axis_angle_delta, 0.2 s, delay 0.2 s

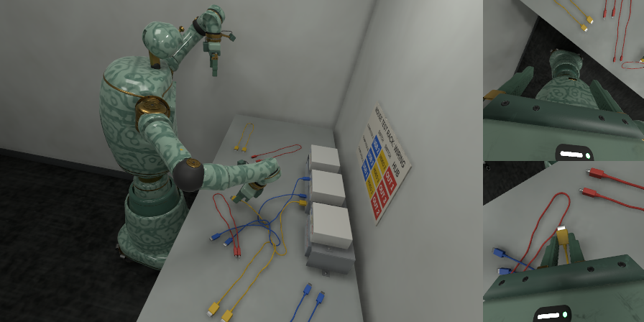R 386 -380 49, -41 28 -87, 57 82 0, 20. L 333 105 393, 0 0 -100, 0 -100 0, 110. Base. Camera 215 -1102 793, 18 78 -60, 98 -18 7

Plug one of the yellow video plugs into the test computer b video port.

right position: 3.1 0.5 6.2; rotation: 0.02 0.02 -1.00 33.5; gripper: 0.0
base: 0.0 0.0 0.0
